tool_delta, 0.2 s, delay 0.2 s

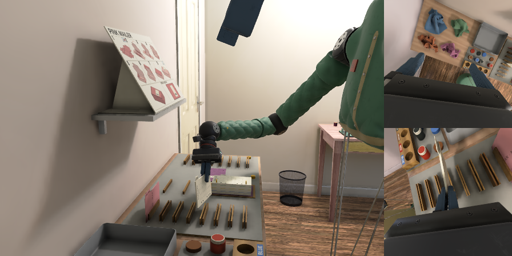R 44 434 1120, -12 75 -65, -94 13 32, 4. L 38 -32 286, -36 93 1, 5 0 100, 110. Base. Camera 573, 0 21 98, 100 1 0

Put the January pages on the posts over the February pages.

R480513464501519531496 L500500500
